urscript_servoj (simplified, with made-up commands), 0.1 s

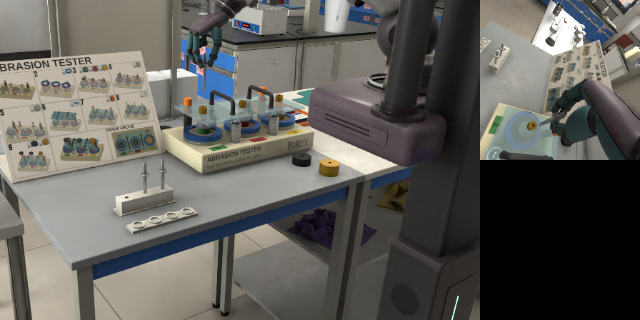R joints -25 49 -39 85 -106 -70 65, 592 115 275, 0 0 -100, 25 97 0, 10, tips 15 33 124, 24 58 126, 6 57 125, -10 43 56, -22 41 51. Torso joints 868. Base. Camera -577 876 584, 73 -56 -39, -59 -81 6
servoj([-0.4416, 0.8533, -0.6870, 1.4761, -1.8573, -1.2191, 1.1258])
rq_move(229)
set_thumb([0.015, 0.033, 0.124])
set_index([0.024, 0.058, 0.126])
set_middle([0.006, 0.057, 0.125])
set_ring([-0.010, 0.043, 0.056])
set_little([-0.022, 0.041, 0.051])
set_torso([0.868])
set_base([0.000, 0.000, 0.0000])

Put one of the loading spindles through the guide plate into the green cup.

servoj([-0.4226, 0.8849, -0.6681, 1.4681, -1.8377, -1.2233, 1.1119])
rq_move(255)
set_thumb([0.016, 0.046, 0.120])
set_index([0.022, 0.051, 0.124])
set_middle([0.006, 0.051, 0.122])
set_ring([-0.010, 0.044, 0.056])
set_little([-0.021, 0.041, 0.051])
set_base([0.000, 0.000, -0.0002])
